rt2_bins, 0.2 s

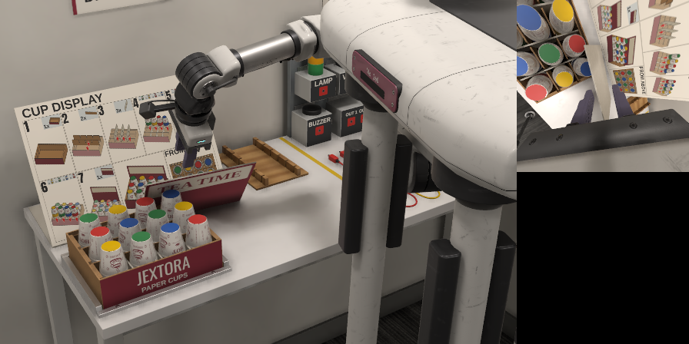R 586 357 205, 45 10 -89, 87 17 46, 34. Base. Camera -751 534 869, 86 -21 -47, -25 -97 -1

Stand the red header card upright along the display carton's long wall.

0 118 131 119 132 113 124 176 128 128 128
